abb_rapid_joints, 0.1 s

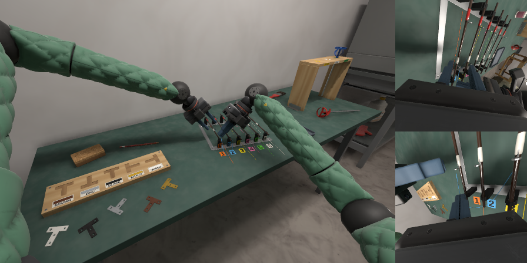R joints 63 8 -50 84 -88 100 32, 763 178 872, -38 51 -77, 46 -61 -64, 0. L joints -52 129 40 111 -63 26 74, 806 242 883, 39 -52 -76, 46 -61 65, 36. Torso joints 497. Camera 146 38 1278, 78 32 -53, 37 -93 0
T_ROB_R: MoveAbsJ [63.0,8.3,-49.9,84.0,-87.5,99.6,32.5], vmax, fine, tool0;
T_ROB_R: g_MoveTo 0.3;
T_ROB_L: MoveAbsJ [-51.8,128.7,40.0,110.7,-63.2,25.9,74.5], vmax, fine, tool0;
T_ROB_L: g_MoveTo 35.7;
Set_torso [497.3];

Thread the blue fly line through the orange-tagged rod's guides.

T_ROB_R: MoveAbsJ [63.0,8.2,-49.9,83.8,-87.6,99.5,32.3], vmax, fine, tool0;
T_ROB_R: g_MoveTo 3.9;
T_ROB_L: MoveAbsJ [-51.6,128.9,39.8,110.7,-63.3,26.2,74.7], vmax, fine, tool0;
T_ROB_L: g_MoveTo 8.8;
